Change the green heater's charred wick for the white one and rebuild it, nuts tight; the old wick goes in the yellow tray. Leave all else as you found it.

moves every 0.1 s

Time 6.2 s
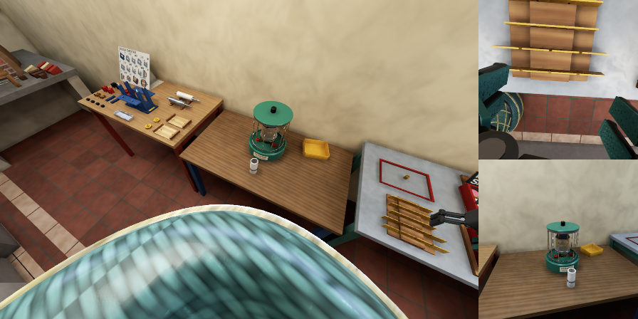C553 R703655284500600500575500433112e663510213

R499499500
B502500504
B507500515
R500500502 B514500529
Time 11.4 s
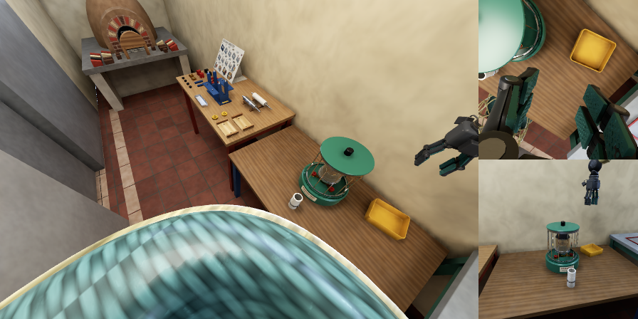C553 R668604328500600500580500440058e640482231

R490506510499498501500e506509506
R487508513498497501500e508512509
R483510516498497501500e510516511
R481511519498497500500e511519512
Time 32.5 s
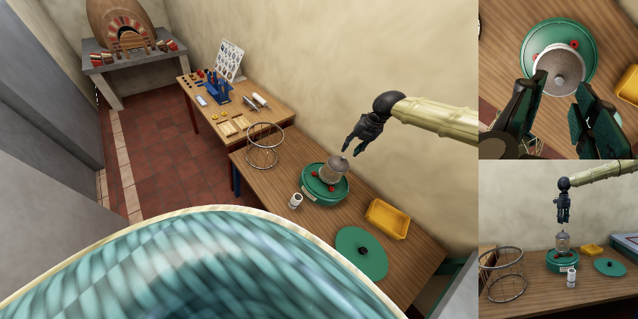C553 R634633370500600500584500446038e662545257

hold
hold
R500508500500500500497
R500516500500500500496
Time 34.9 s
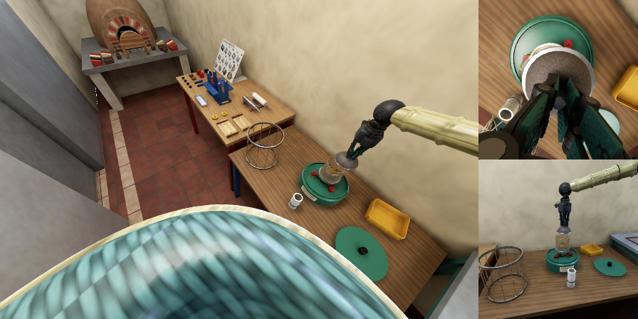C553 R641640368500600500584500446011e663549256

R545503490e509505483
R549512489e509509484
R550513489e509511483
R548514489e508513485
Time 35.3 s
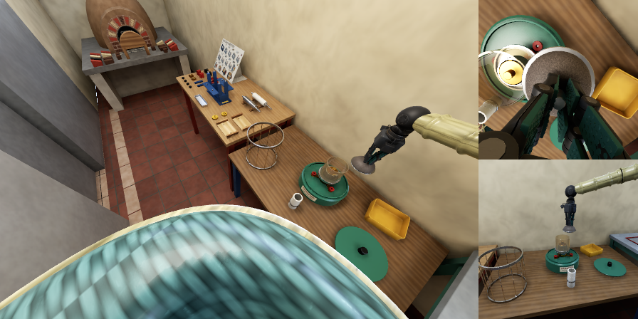C553 R663645363499600500584501446011e667553249

R546518489e506513488
R543525490e504515494
R538532492e503520496
R531539493e502524498
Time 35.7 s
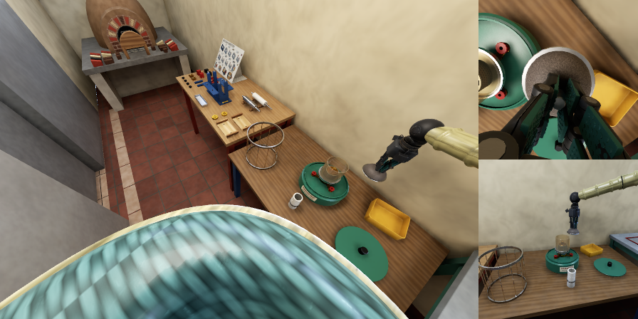C553 R681657359499600500584500446011e669561246

R523544495e500526501
R514548497e498525507
R507551499e496528507
R502551500e495530510
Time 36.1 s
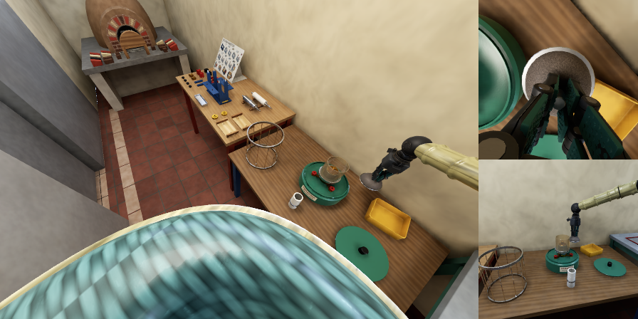C553 R687678357499600499584500446011e668572248

R499551500e493528510
R498552500e492529511
R498550501e491529510
R498543501e492528508
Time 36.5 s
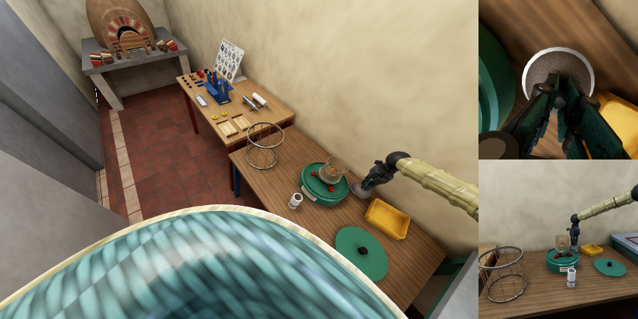C553 R687701357500600499584500446011e665586253

R498532501
R498523500
R499514500
R499508500
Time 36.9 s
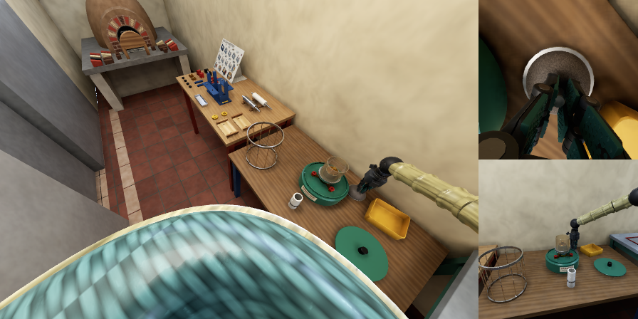C553 R687708358500600500584500446011e663592256

hold
hold
R499506500500500500523
hold
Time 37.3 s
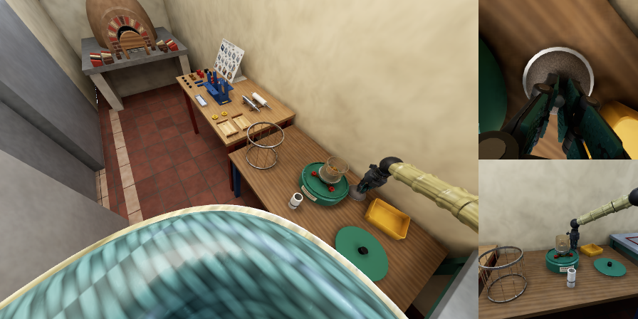C553 R687709357500600500584500446016e662592257

hold
hold
hold
hold
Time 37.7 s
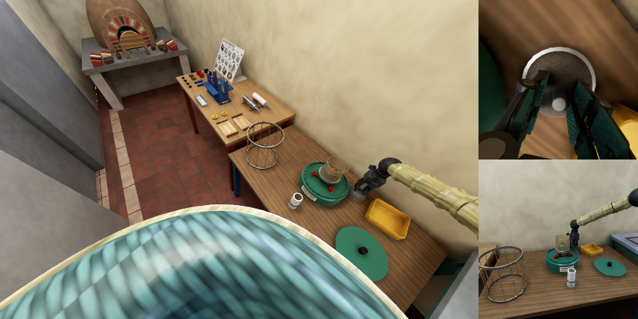C553 R687710357500600500584500446034e662593257

R500493500
R500484500
R500473500e506484492
R499467500e507482491
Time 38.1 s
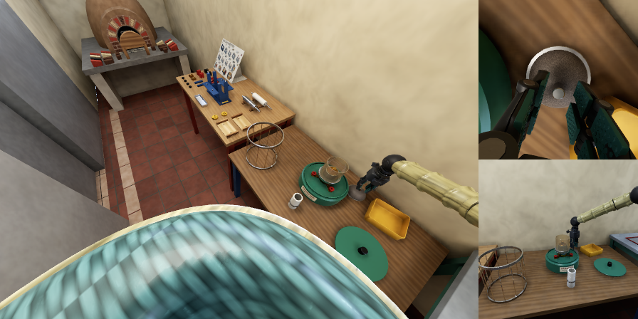C553 R687702357500600500584500446034e664590255

R500464500e507478491
R500464500e507479490
R498460500
R494455501
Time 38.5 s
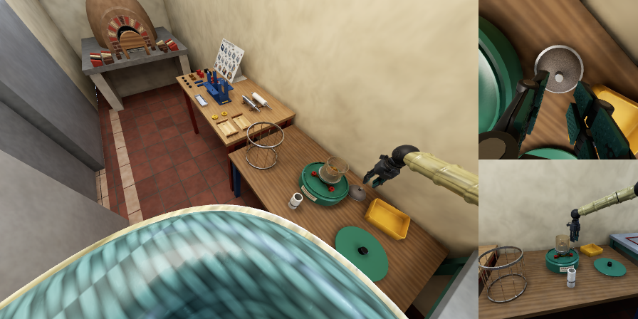C553 R686685357500600500584500446034e667579251

R487451502e505469491
R477452503e505472492
R469457504e502475496
R462464505e500476498
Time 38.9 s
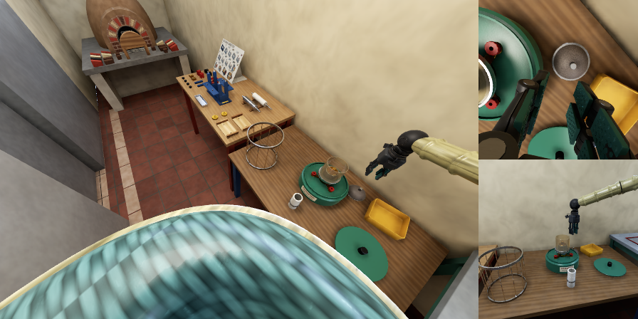C553 R675665359500600500584500446034e669567247

R456472506e498480502
R451476507e496482507
R451478507e495484509
R454482506e495487508
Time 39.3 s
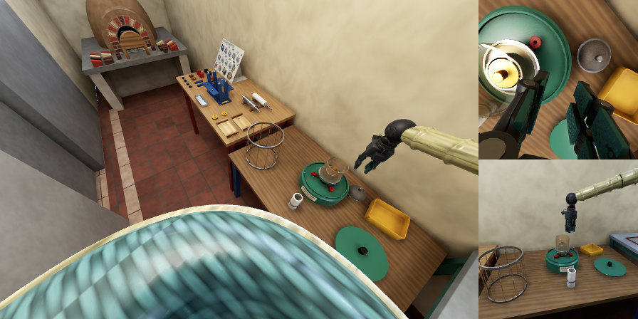C553 R655655362501600500584500446034e668558249

R461485505e495490509
R473490503e496492507
R484494502e498496503
R493497502
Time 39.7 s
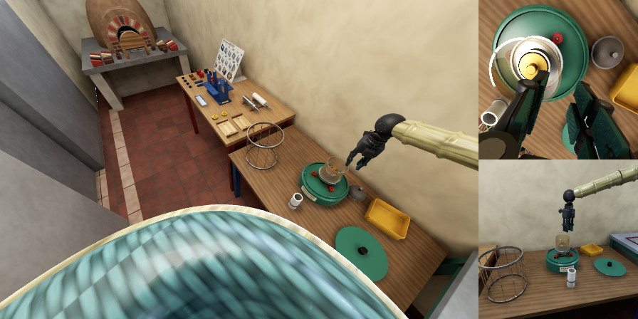C553 R644651363500600500584500446034e666554252

hold
hold
hold
R500507500500500500496
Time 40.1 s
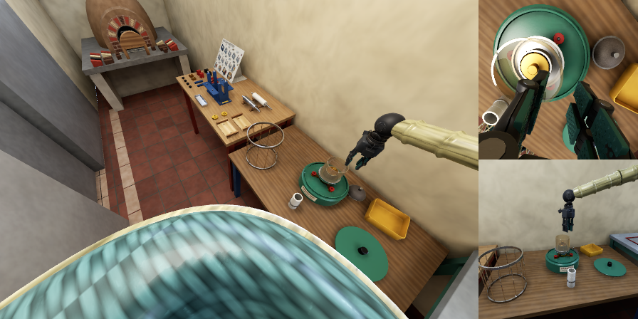C553 R644651363500600500584500446034e666554252

R500515500500500500495
R500523500e500514503
R500526500
R499526499
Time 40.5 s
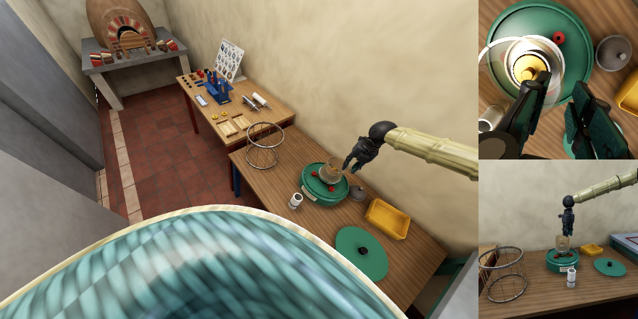C553 R644661363500600500584500446029e665559254

R499522500
R500517500
R500512500e500508501
R500506500e501508499
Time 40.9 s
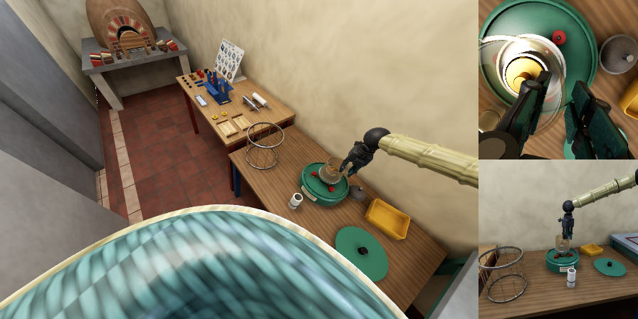C553 R644668363500600500584500446029e665563255

Re501504498
hold
R499499500500500500471
hold
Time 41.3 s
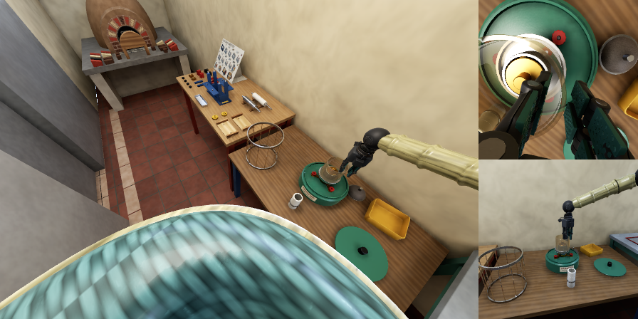C553 R644668363500600500584500446021e665564255

R500500500
hold
hold
hold
R500490500
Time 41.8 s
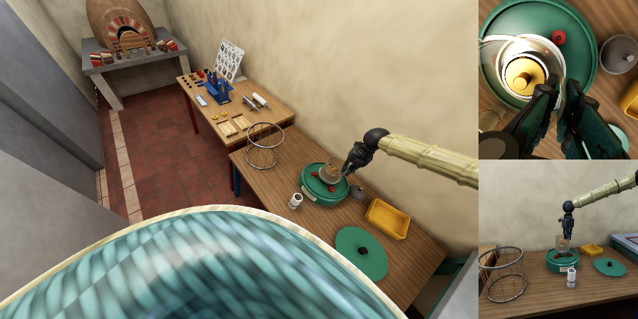C553 R644668363500600500584500446009e665564255

R500479500
R499466500
R499457500e502479492
R499453500e502481492
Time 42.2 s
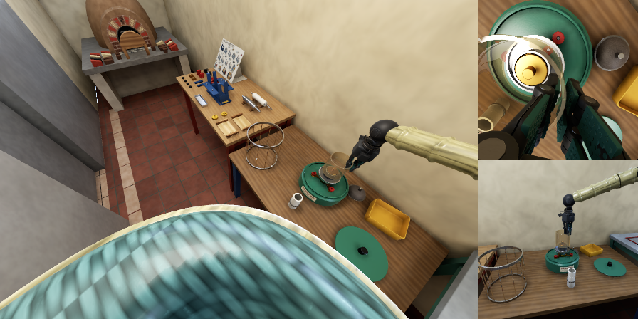C553 R644655363500600500584500446009e666556253

R498455503e500479494
R490463513e494481507
R480476522e489490519
R474498530e485503530
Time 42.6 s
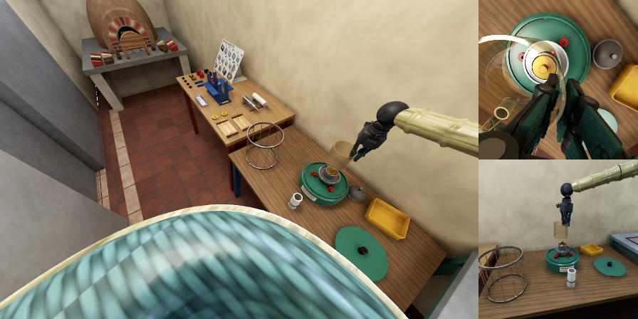C553 R640640368500600500584500446009e663549256

R472520532e483514534
R472531532e481519536
R473532532e479522537
R472531532e478521534
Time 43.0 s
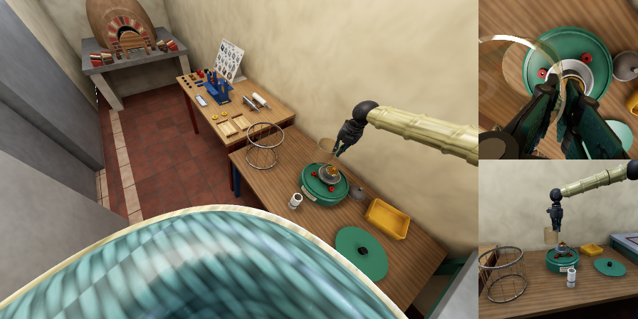C553 R628651382500600499584499446009e654557272

R471531532e476523534
R472531532e474525534
R472532532e472526533
R473532532e470525531
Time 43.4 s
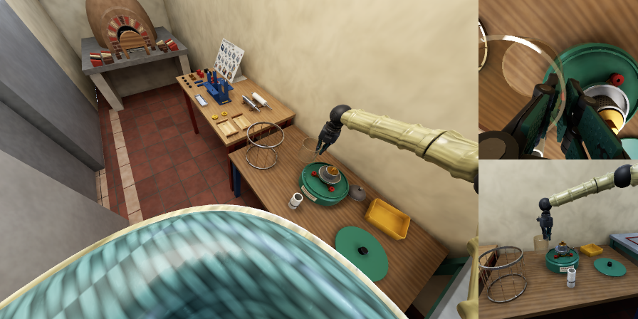C553 R617665396500600499584499446009e642567287

R473532531e469528529
R475537528e469531525
R479541524e469532523
R484545518e472533517
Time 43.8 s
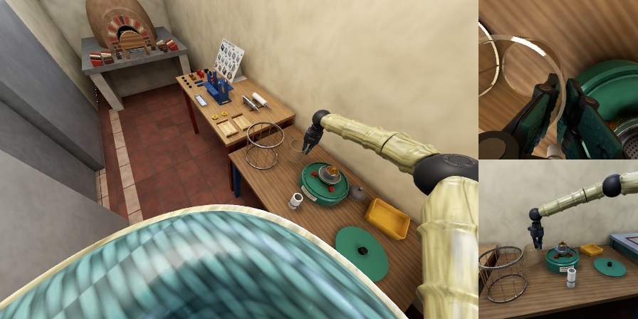C553 R606681409500600499584499446009e628580300

R489546513e475535513
R494542507
R497533502
R499523500
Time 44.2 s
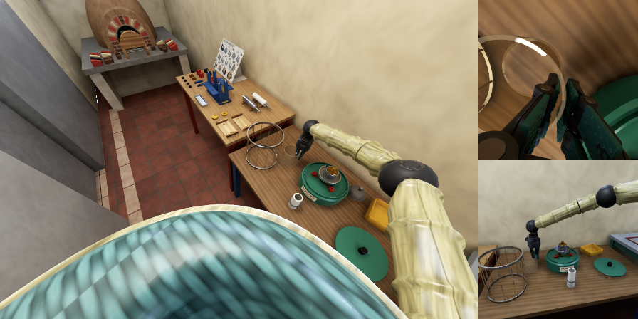C553 R603699412500600499584499446009e618593304

R500515499
R501507500
hold
hold
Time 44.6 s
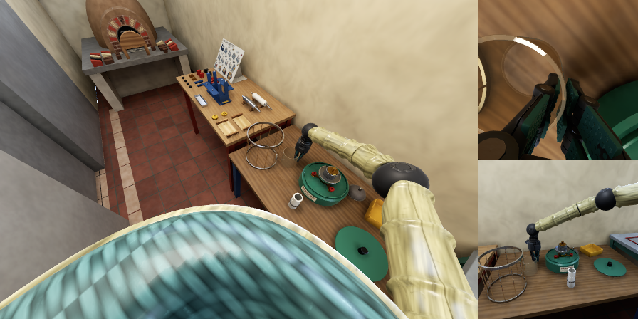C553 R603703413500600500584500446009e617596305

R499501500501500500520
hold
hold
hold
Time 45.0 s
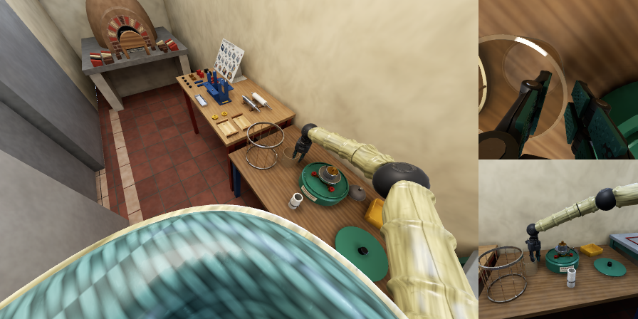C553 R603704413500600500584500446029e617596305

R501495499
R501486499
R500476500e509486497
R500469500e510483498
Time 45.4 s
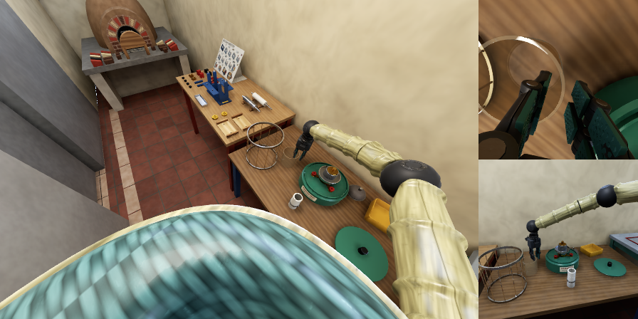C553 R603696412500600501584500446029e620592304

R501465498e512477497
R504459495e517472493
R509459488499500501503e523472486
R516461479499500501503e529472481
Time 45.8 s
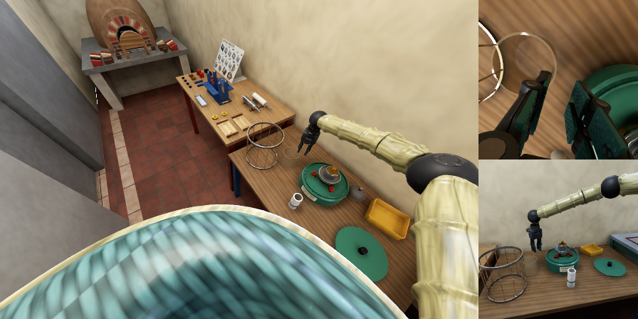C553 R606679408500600500584500446032e628580300

R522467471499500500504e534471473
R525475466e535475469
R528480463e536479466
R528482462
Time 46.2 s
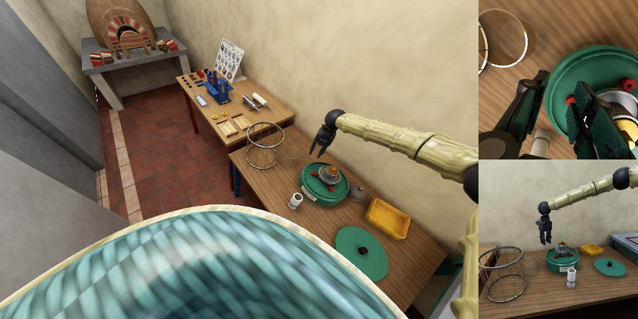C553 R617668394501600501584500446033e643569287

R529482461499500501504e532482462
R528483461e530485461
R527483463e526484463
R525485466499500500500e522486466
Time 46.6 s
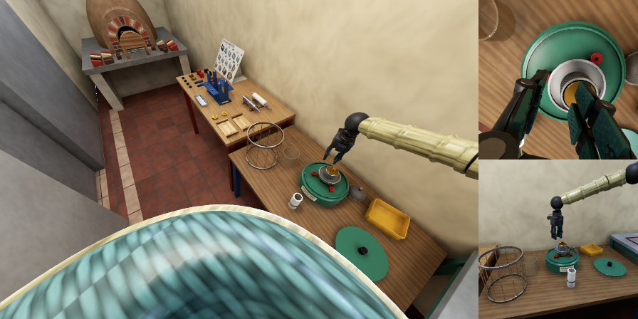C553 R628660377500600501584500446037e656561271

R520488473499500500503e517491472
R514491480
R509494489
R504498496
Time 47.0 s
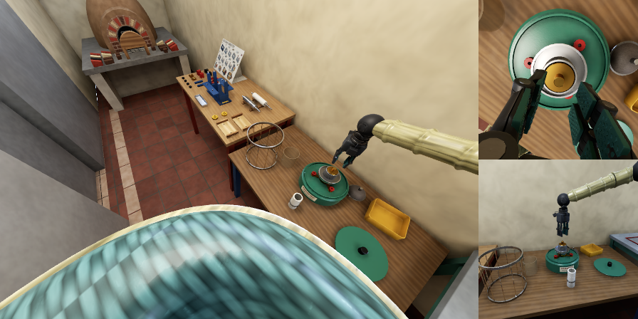C553 R634657370500600500584500446040e661557262

hold
hold
hold
R499507499500500500495
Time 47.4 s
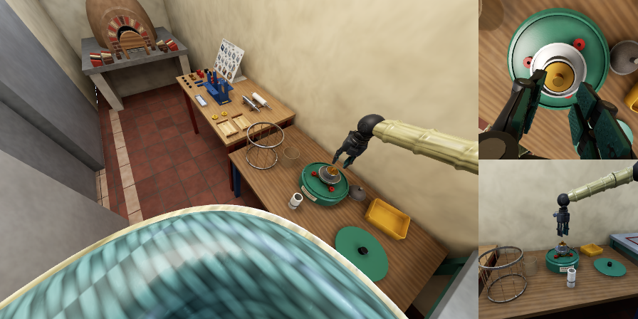C553 R634657370500600500584500446040e661557261

R499515499500500500494
R500523500e499513504
R500526500e499516504
R500526500e499516503
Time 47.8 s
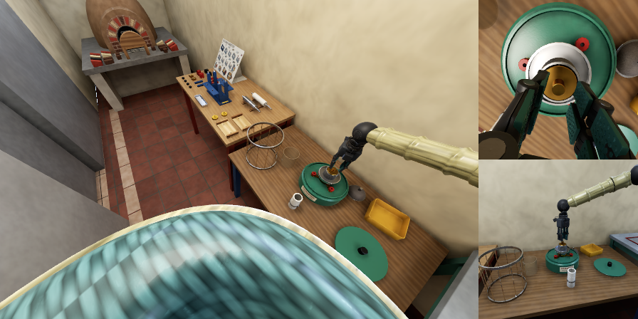C553 R634668369500600500584500446034e661562263

R500523500e499513502
R499517500e499510502
R499512500
R499506500
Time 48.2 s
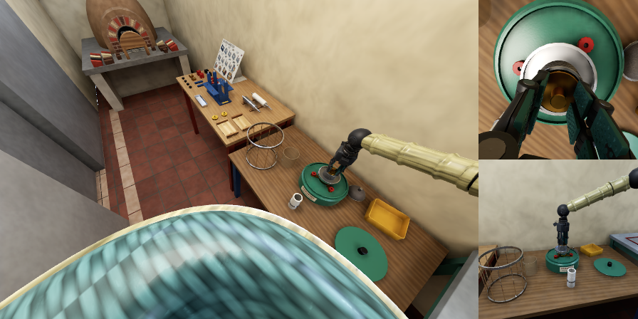C553 R634675369500600500584500446034e660568264

hold
hold
R500500500500500500473
hold
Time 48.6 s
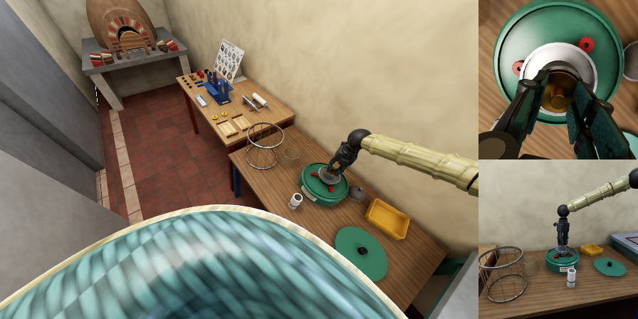C553 R634675369500600500584500446028e660567264

hold
hold
hold
hold
R499490500
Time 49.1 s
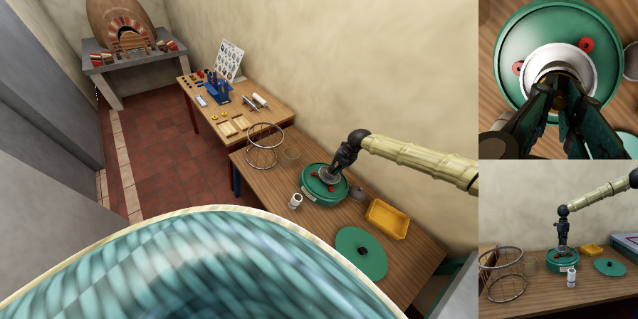C553 R634675369500600500584500446014e660568264

R499480500
R500472500e502484495
R500468500e503486493
R501465499e503482492
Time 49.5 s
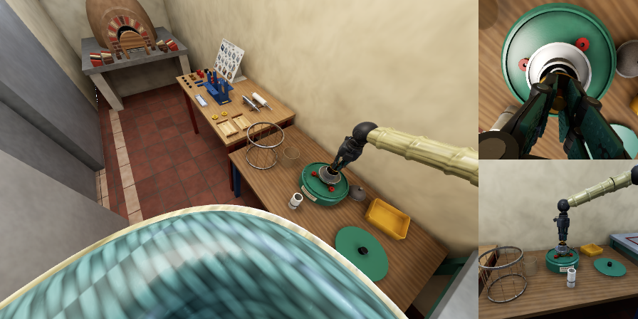C553 R634663369500600500584500446014e661561262

R503466495e504481490
R509480481e510488479
R517496469e515494469
R522512462e517501464
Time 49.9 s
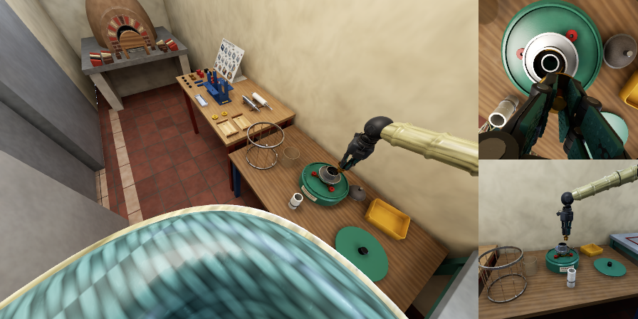C553 R638655362500600500584500446014e666555253

R522522462e516508465
R521527462e514512468
R520527463e512509469
R520527462e511510469
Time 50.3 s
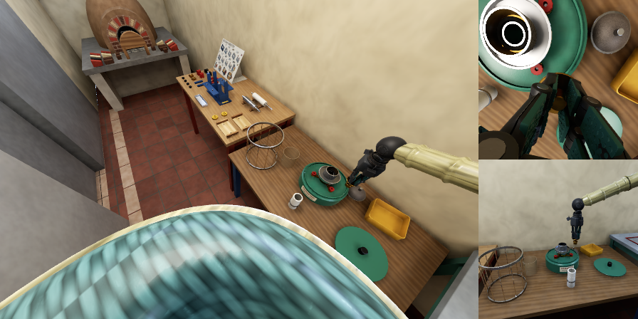C553 R647666345500600500584500446014e672559239

R521526462e510510469
R520529464e509512469
R518533467e507514474
R514537472e505516480
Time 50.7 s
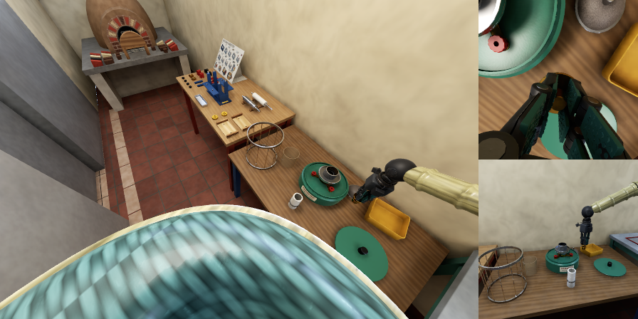C553 R656679329500600500584500446014e675565226

R512541476
R509544483e501522494
R506545488e500524498
R503538494e498520505
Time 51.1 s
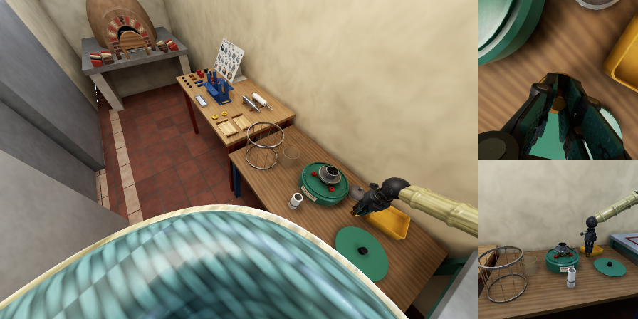C553 R660698321500600500584500446014e676574223

R501530497e498516504
R500521500
R498516499
R499506501
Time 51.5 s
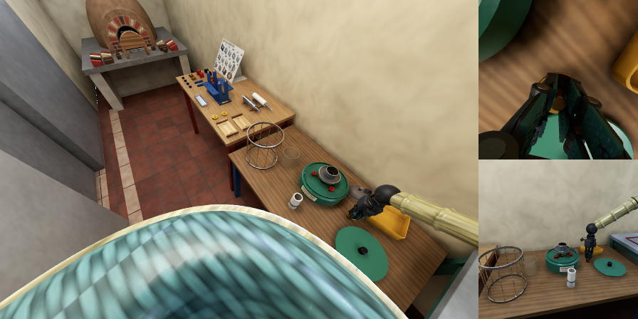C553 R661709320500600500584500446014e675580226

hold
hold
R500501499500500500520
hold
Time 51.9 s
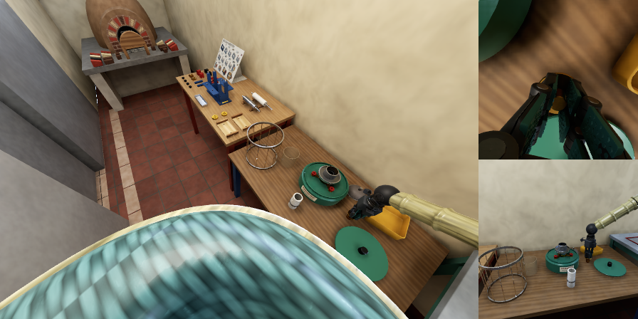C553 R661709320500600500584500446018e675580226

hold
hold
R499497500
R499488500
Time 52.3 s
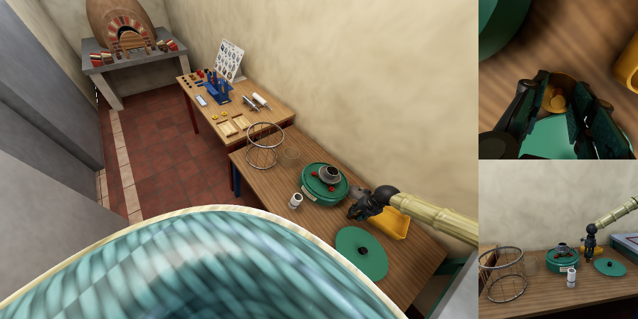C553 R661709320500600500584500446034e675580226

R500476501e502488493
R499465502e503484490
R497459505500500500504e503478491
R494456510e502477497
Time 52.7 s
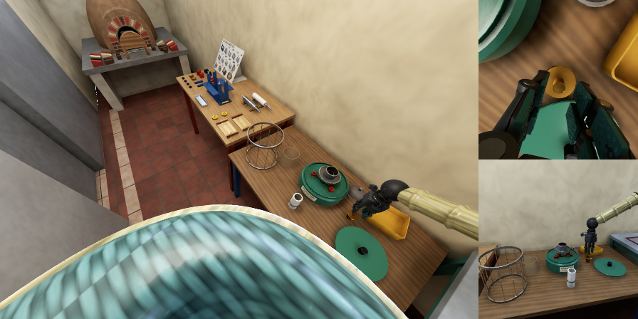C553 R660695321500600500584500446034e676572222

R490456519500500500512e499479506
R485462527
R481469534499500500509
R479477538e491491534
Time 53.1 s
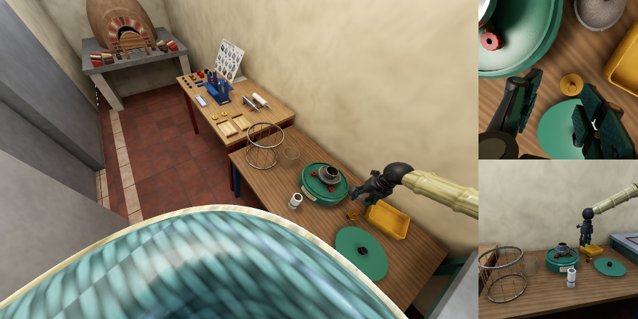C553 R655679332500600500584500446056e675565229

R477482542500500500510e490496534
R477486541e488498537
R476487543500500500510e486499539
R476489543500500500500e484500540
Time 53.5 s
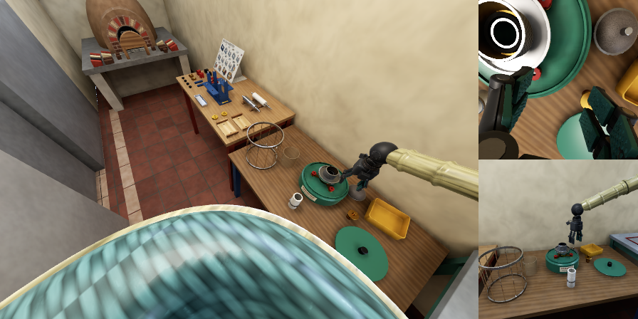C553 R645672350500600500584500446076e669563246

R477489541500500500508e484500536
R479489537501500500500e485499531
R483491529501500500503e487498525
R488494521e490499518
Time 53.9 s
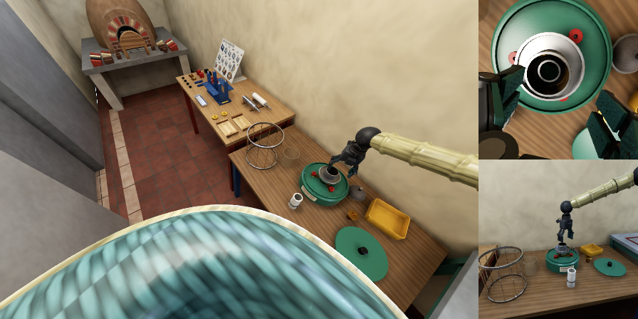C553 R636668366500600500584500446088e663563260

R493496513e494501511
R497498505
hold
hold
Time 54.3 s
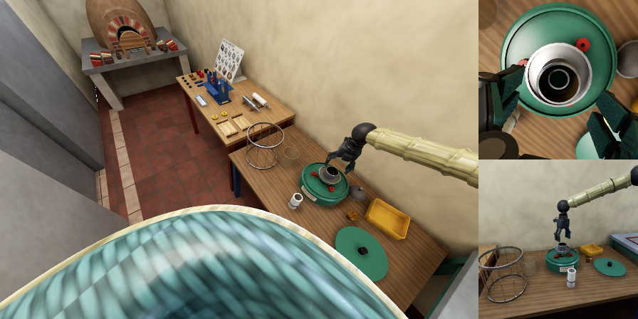C553 R634667369500600500584500446088e661563263

R500507500500500500496
R500515501500500500494
R500523501
R500526500e498517505
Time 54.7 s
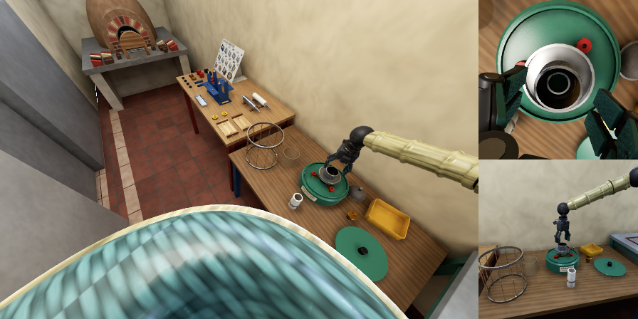C553 R634673369500600500584500446082e660566264

R500526500e498519504
R500523500
R499518500
R499511500
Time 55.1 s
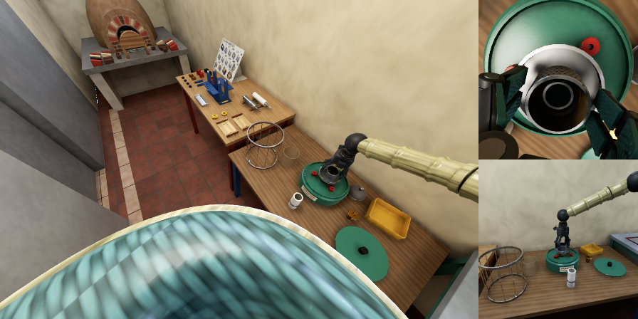C553 R634682370500600500584500446082e659571266

R500506500
hold
hold
R499499500500500500473
